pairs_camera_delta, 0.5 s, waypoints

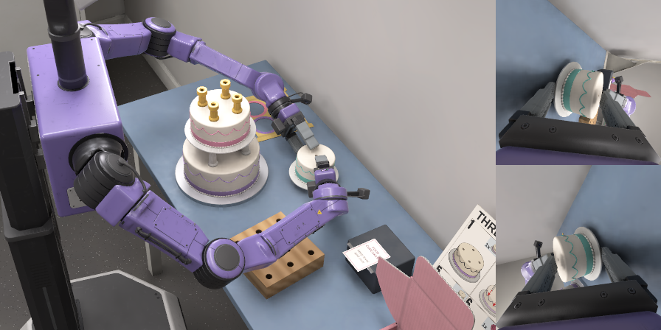R 193 29 2028, 0 -28 96, 14 95 27, 85. L 162 -40 2102, 52 83 -20, 16 -32 -93, 86. Base. Camera 1474, 1 -72 -69

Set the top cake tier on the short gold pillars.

R: position x=-1 y=-10 z=-9 rotation rx=+3.5 ry=-0.7 rz=+0.8 grip=-1 | L: position x=+2 y=+2 z=-7 rotation rx=+2.2 ry=-0.1 rz=+0.8 grip=-1 | base forward=+0 left=+0 turn_left=+0.0
